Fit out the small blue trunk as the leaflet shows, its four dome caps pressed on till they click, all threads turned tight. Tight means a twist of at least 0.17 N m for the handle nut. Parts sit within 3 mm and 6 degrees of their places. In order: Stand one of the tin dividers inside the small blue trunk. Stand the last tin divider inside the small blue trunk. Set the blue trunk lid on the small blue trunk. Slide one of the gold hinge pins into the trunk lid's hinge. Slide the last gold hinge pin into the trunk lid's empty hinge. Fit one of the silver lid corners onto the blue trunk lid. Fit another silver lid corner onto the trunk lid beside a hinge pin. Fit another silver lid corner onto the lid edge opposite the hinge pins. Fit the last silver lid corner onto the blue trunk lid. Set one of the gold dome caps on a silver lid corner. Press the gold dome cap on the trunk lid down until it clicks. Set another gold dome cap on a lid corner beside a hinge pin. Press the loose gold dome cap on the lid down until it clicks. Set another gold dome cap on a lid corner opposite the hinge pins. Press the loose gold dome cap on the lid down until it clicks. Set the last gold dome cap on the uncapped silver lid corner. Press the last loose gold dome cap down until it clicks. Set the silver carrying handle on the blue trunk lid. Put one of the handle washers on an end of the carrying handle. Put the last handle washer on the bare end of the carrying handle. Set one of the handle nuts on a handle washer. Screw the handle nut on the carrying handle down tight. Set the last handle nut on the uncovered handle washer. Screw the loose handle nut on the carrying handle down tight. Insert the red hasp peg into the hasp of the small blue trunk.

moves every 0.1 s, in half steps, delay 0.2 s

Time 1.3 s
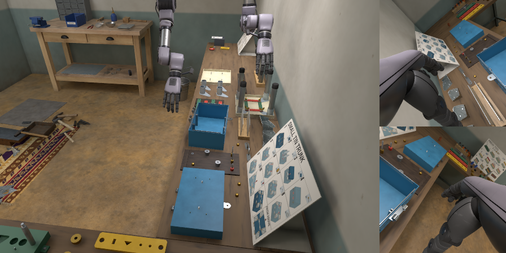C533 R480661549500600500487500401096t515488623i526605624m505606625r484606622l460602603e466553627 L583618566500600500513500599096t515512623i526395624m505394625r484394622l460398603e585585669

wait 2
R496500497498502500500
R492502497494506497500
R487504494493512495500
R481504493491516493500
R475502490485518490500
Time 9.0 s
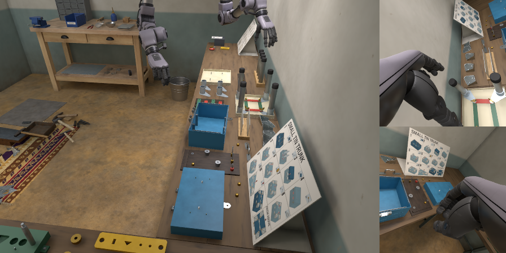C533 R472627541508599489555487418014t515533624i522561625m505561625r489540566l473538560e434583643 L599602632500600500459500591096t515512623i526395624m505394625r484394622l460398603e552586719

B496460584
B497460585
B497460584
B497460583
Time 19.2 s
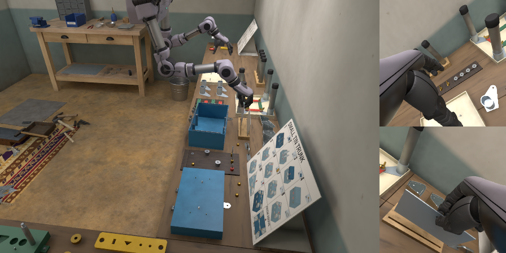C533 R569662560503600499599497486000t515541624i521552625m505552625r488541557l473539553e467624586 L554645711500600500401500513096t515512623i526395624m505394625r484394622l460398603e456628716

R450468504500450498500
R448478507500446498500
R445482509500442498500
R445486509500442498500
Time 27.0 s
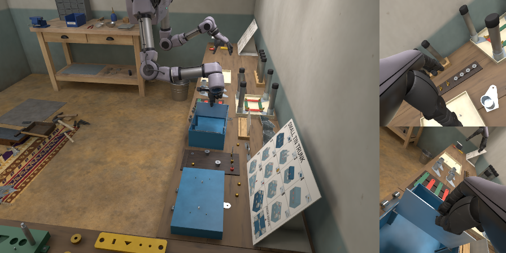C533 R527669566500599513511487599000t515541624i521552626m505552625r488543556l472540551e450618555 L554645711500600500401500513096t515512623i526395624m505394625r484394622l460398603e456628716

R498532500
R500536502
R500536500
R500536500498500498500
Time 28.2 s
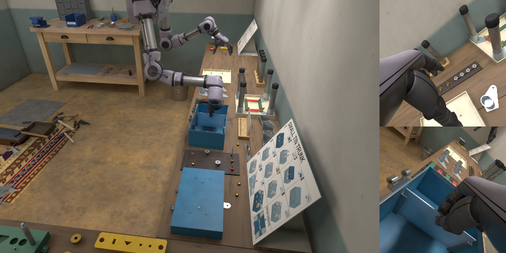C533 R527686566500599512511488599000t515541624i521552626m505552625r488543556l472540551e454621561 L554645711500600500401500513096t515512623i526395624m505394625r484394622l460398603e456628716

hold
Rt503522490i499485493m500490495
R500500500t501508497i500495498m500497498
Rt500499500i500501500m500501500
hold
Ri500501500m500501500
Rt500500499
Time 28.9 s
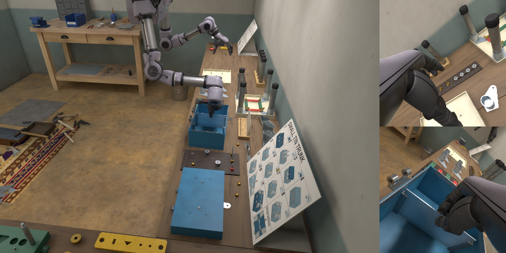C533 R527686566500599512511488599000t515539624i521554626m505553625r488543556l472540551e454621562 L554645711500600500401500513096t515512623i526395624m505394625r484394622l460398603e456628716

Rt500498500i500503500m500503500
Rt500493500i501511500m500507500r500499503l500499502
Rt500492500i501507499m500507500r500499505l500499504
Rt500495500r500499505l500499504
Rt500499501i500499500r500499505l500499505
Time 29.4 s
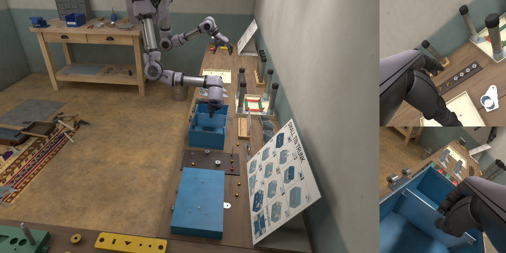C533 R527686566500599512511488599010t515535624i522561626m505558625r488542558l472540552e454621562 L554645711500600500401500513096t515512623i526395624m505394625r484394622l460398603e456628716

Rr500499504
Rt500501500r500499504l500499503
Rl500499502
hold
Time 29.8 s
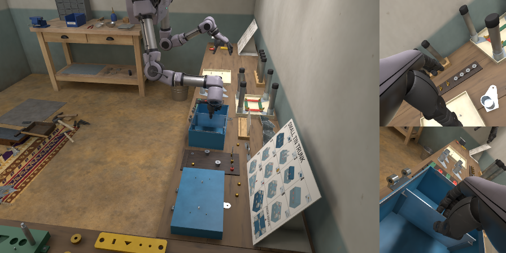C533 R527686566500599512511488599014t515532625i522562626m505561625r489541564l473538558e454621562 L554645711500600500401500513096t515512623i526395624m505394625r484394622l460398603e456628716

R500496500
R500474500
R502450500500502500500
R514446496500514500500
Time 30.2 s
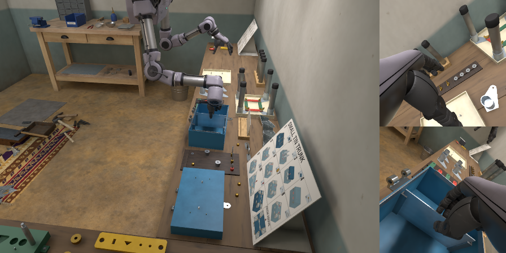C533 R527684566500599512511488599014t515533624i522561626m505561625r489541566l473538559e453620561 L554645711500600500401500513096t515512623i526395624m505394625r484394622l460398603e456628716

R528454494500526500500
R544468494500538502500
R554478493498548502500
R558482493498552502500
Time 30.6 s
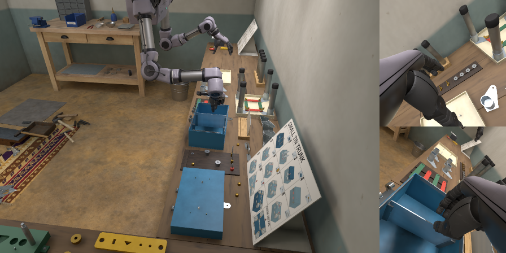C533 R532674565502599511529489595014t515533624i522561626m505561625r489541566l473538559e451619557 L554645711500600500401500513096t515512623i526395624m505394625r484394622l460398603e456628716

R557486491498552502500
R559490490498552500500
R561494492496554501500
R560498492496554502500
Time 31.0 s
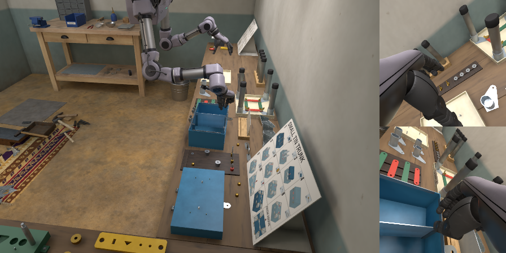C533 R545671563504600509563491577014t515533624i522561626m505561625r489541566l473538559e453620560 L554645711500600500401500513096t515512623i526395624m505394625r484394622l460398603e456628716

R560500492496552502500
R560504492496552501500
R560508492496552501500
R560514492496554502500
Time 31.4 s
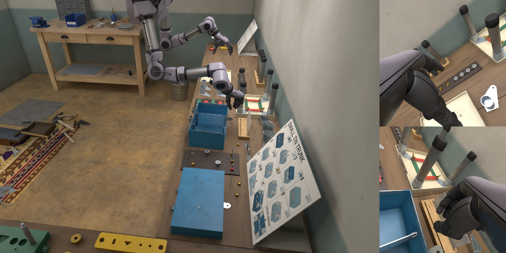C533 R558671561504600506588493547014t515533624i522561626m505561625r489541566l473538559e459623568 L554645711500600500401500513096t515512623i526395624m505394625r484394622l460398603e456628716

R559514490494552503500
R559518490494554503500
R558520493496552502500
R548520496496542501500
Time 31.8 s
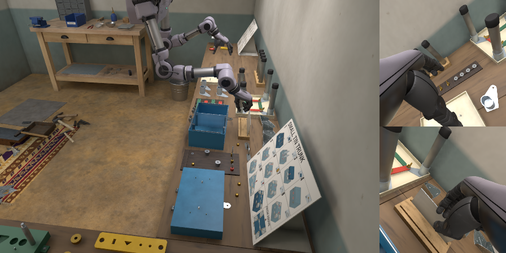C533 R571674559503600502600496509014t515533624i522561626m505561625r489541566l473538559e469623579 L554645711500600500401500513096t515512623i526395624m505394625r484394622l460398603e456628716

R536516497496530501500
R516510500496514501500
R504504499496504501500
hold
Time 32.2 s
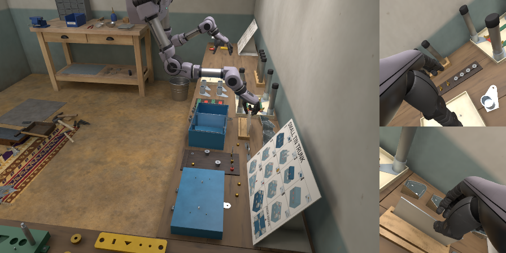C533 R579677558503600500599497486014t515533624i522561626m505561625r489541566l473538559e477621585 L554645711500600500401500513096t515512623i526395624m505394625r484394622l460398603e456628716

hold
R502510504501500504500
R505520505503500506500
R504522503
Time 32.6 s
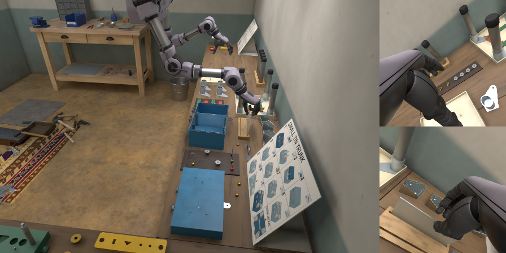C533 R578678558502600500599498485014t515533624i522561626m505561625r489541566l473538559e478621586 L554645711500600500401500513096t515512623i526395624m505394625r484394622l460398603e456628716

R500522500500500502500
R498524500
R500520500
R500512500
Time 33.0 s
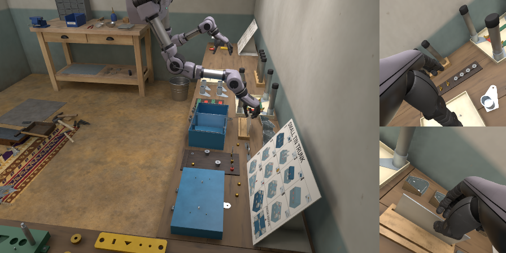C533 R579683559500600501599501485014t515533624i522561626m505561625r489541566l473538559e480620586 L554645711500600500401500513096t515512623i526395624m505394625r484394622l460398603e456628716

hold
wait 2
Rt500503500i500496500m500497500
Rt500504500i499494500m500495500
Rt500504500i499494500m500495500
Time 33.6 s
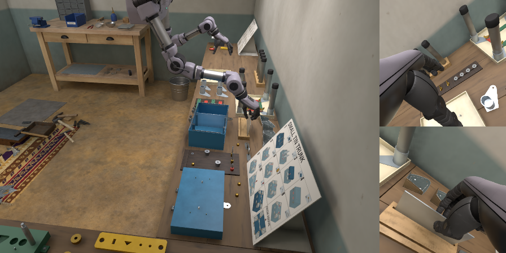C533 R579684559500600500599500485013t515533624i522561626m505561625r489541566l473538559e480619586 L554645711500600500401500513096t515512623i526395624m505394625r484394622l460398603e456628716

Rt500504500i499494500m500495500
Rt500504500i499494499m500495500
Rt500504500m500495500
Rt500500499m500499500
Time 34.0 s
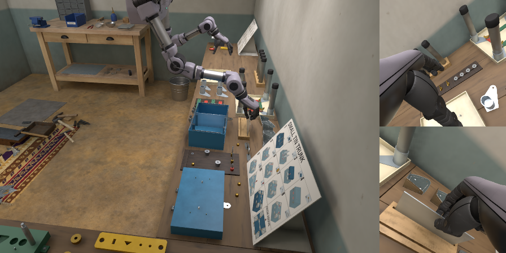C533 R579685559500600500599500485001t515538624i521553626m505554625r489541566l473538559e480619586 L554645711500600500401500513096t515512623i526395624m505394625r484394622l460398603e456628716

Rt501512496i499493498m500496497r500500499l500500499
Rt503523490i499487495m500490494r500500497l500500497
Rt504531485i499483492m500487492
Rt504529485r500500497l500500497
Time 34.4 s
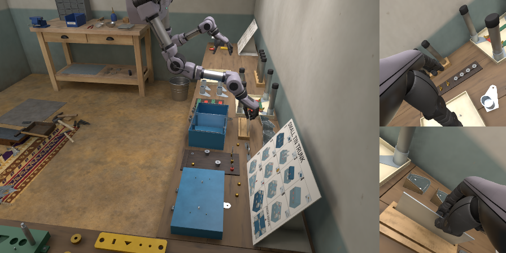C533 R579685559500600500599500485000t515540624i521552626m505552625r489541565l473538558e480619586 L554645711500600500401500513096t515512623i526395624m505394625r484394622l460398603e456628716

R500490500t504529485i499483492m500487492r500500497l500500498
R500470500l500500498
R502448500r500500497l500500498
R502426498
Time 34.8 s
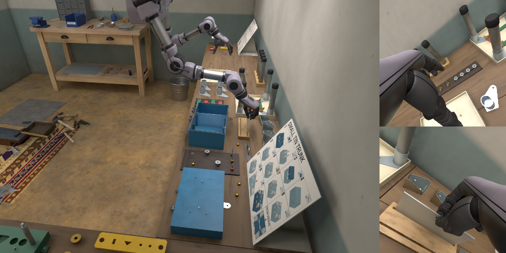C533 R579682559500600500599500485000t515541623i521552626m505552624r489541561l473538555e479620586 L554645711500600500401500513096t515512623i526395624m505394625r484394622l460398603e456628716

R500410498i499482492r500501497l500501498
R498398500500498502500
R485410496500486500500
R462436487500468498500t505528486r500501498l500501499
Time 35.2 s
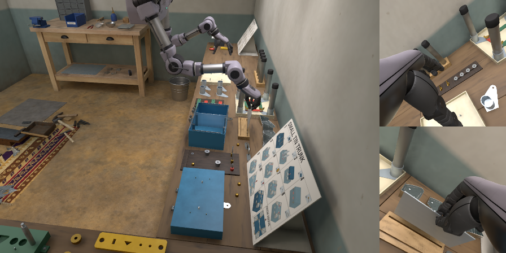C533 R579663559500600500599500486000t515541623i521552626m505552624r488541557l473538553e478620585 L554645711500600500401500513096t515512623i526395624m505394625r484394622l460398603e456628716

R439462480500456498500
R429474479502448498500
R427480479502444498500m500487493r500501500l500501499
R427484479502442498500
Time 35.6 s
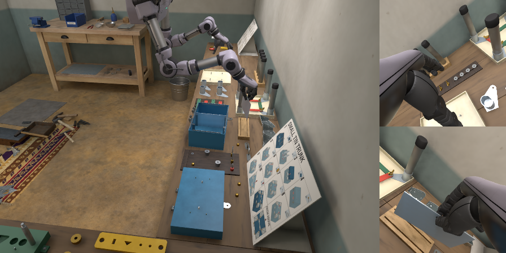C533 R568653555502600500599498515000t515541623i521552626m505552624r488542556l472539552e467622572 L554645711500600500401500513096t515512623i526395624m505394625r484394622l460398603e456628716

R429490479502444498500
R429492479501444496500
R426496477501444496500
R426500477502444498500
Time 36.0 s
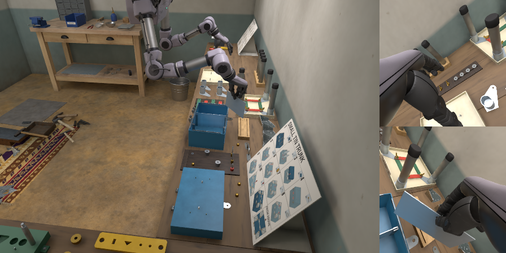C533 R552650551504600500584496554000t515541623i521552626m505551625r488543556l472540551e453616552 L554645711500600500401500513096t515512623i526395624m505394625r484394622l460398603e456628716

R427506479502444498500
R429510479504444498500
R428514477504446498500
R428516475501446496500
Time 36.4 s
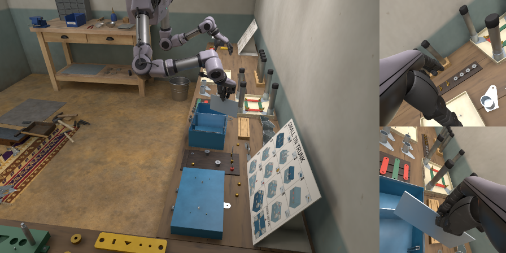C533 R536651547506600503554494584000t515541623i521552626m505551625r488543556l472540551e443605536 L554645711500600500401500513096t515512623i526395624m505394625r484394622l460398603e456628716

R437518480501452496500
R452518484500462498500
R468512490500476500500
R485504496i498481491
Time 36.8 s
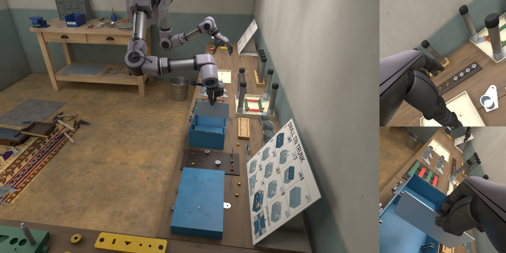C533 R523655543508600505522493597000t515541623i521552626m505551625r488543556l472540551e439598530 L554645711500600500401500513096t515512623i526395624m505394625r484394622l460398603e456628716

R498500496500498502500
hold
R500500500
R498502500504498499500
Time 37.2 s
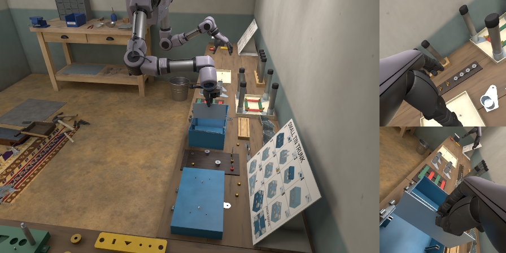C533 R521656542507600506518493598000t515541623i521552626m505551625r488543556l472540551e439598530 L554645711500600500401500513096t515512623i526395624m505394625r484394622l460398603e456628716

R500502500510494499500
R502504500510494499500
R500512500
R500514500
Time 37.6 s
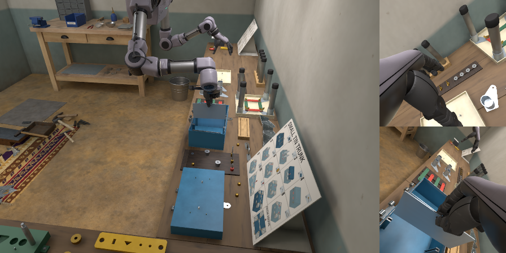C533 R521656542507599512514488598000t515541623i521552626m505551625r488543556l472540551e440599530 L554645711500600500401500513096t515512623i526395624m505394625r484394622l460398603e456628716

R500514500
R500510500
R498506500
R498508500
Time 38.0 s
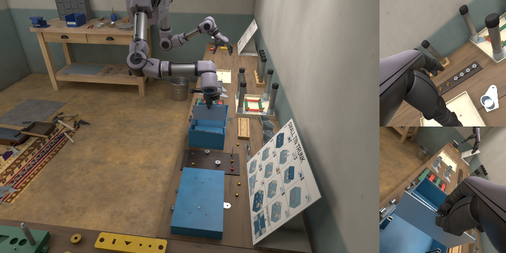C533 R521659542507599512514487598000t515541623i521552626m505551625r488543556l472540551e441601532 L554645711500600500401500513096t515512623i526395624m505394625r484394622l460398603e456628716

R502516500500498502500
R504522499
R506522499500500502500
R504518499
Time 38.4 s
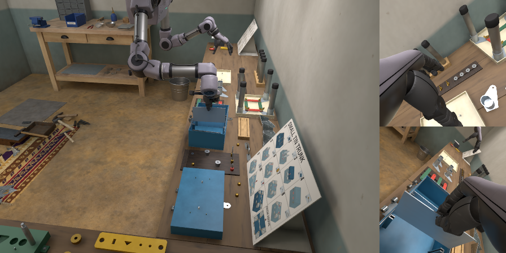C533 R521663542506599512514487598000t515541623i521552626m505551625r488543556l472540551e443603534 L554645711500600500401500513096t515512623i526395624m505394625r484394622l460398603e456628716

R502508500500500502500
hold
hold
hold
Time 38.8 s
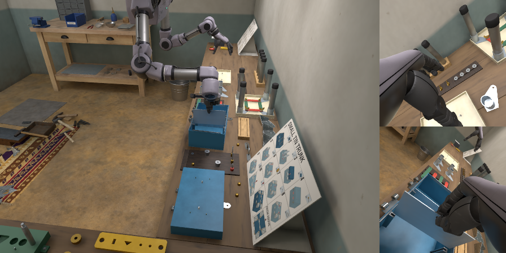C533 R522665542505599513514487598000t515541623i521552626m505551625r488543556l472540551e445605536 L554645711500600500401500513096t515512623i526395624m505394625r484394622l460398603e456628716

R500498498
R499498496498502500500
R499502496
R500504498
R500506500
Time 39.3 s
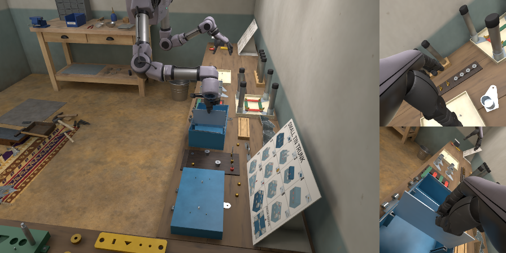C533 R521665542505599512515488598000t515541623i521552626m505551625r488543556l472540551e444605536 L554645711500600500401500513096t515512623i526395624m505394625r484394622l460398603e456628716

R500506500
R500504498
R499502496
R499502494
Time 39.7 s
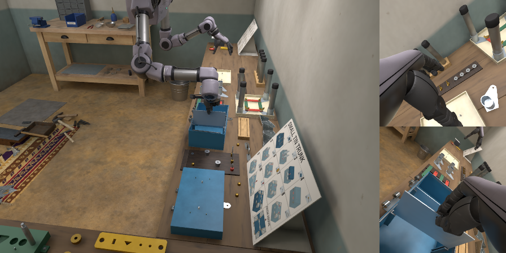C533 R521666542505599512515488598000t515541623i521552626m505551625r488543556l472540551e445605537 L554645711500600500401500513096t515512623i526395624m505394625r484394622l460398603e456628716

hold
R500500500500500498500
R499502504
R499502504t505528486i498480490m500488493
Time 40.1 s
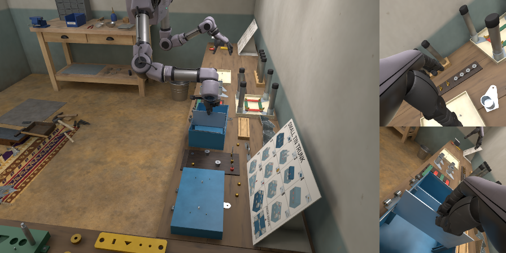C533 R521667541505599512515488598000t515541623i521552626m505551625r488543556l472540551e445605536 L554645711500600500401500513096t515512623i526395624m505394625r484394622l460398603e456628716

hold
hold
hold
R498494500
R498488500
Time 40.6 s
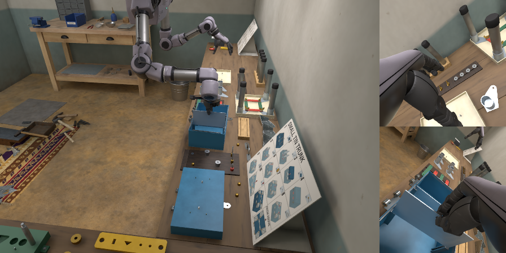C533 R521667542506599512515488598000t515541623i521551626m505551625r488543556l472540551e444605537 L554645711500600500401500513096t515512623i526395624m505394625r484394622l460398603e456628716

R500488500502500498500
R500492502501500496500
R501496504501502494500
R498496502
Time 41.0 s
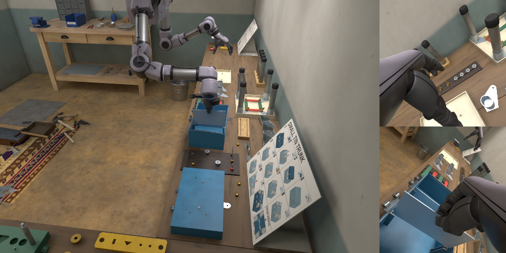C533 R521665542507599512515487598000t515541623i521551626m505551625r488543556l472540551e443604535 L554645711500600500401500513096t515512623i526395624m505394625r484394622l460398603e456628716

hold
R502498500500500498500
hold
R500500500
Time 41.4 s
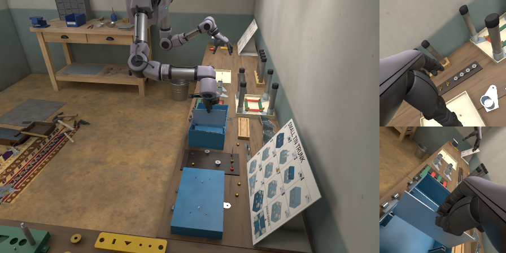C533 R521664542509599512515486598000t515541623i521551626m505551625r488543556l472540551e441603534 L554645711500600500401500513096t515512623i526395624m505394625r484394622l460398603e456628716

hold
R502504500500500502500
R502510502
R502510502
R500506500
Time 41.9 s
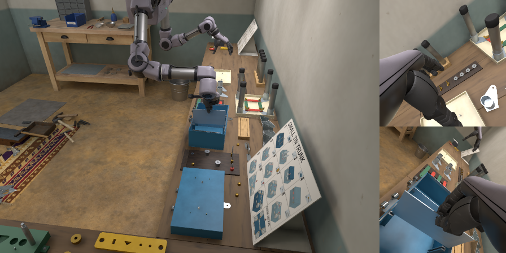C533 R521665542509599513515486598000t515541623i521551626m505551625r488543556l472540551e442604535 L554645711500600500401500513096t515512623i526395624m505394625r484394622l460398603e456628716

R499502496
R499502494
R499502494
R499502496
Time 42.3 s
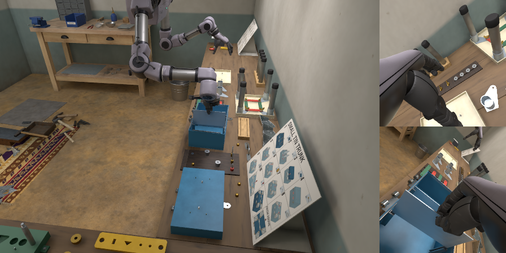C533 R521667542509599513515486598000t515541623i521551626m505551625r488543556l472540551e443604536 L554645711500600500401500513096t515512623i526395624m505394625r484394622l460398603e456628716

R500502502
R501502506
hold
hold
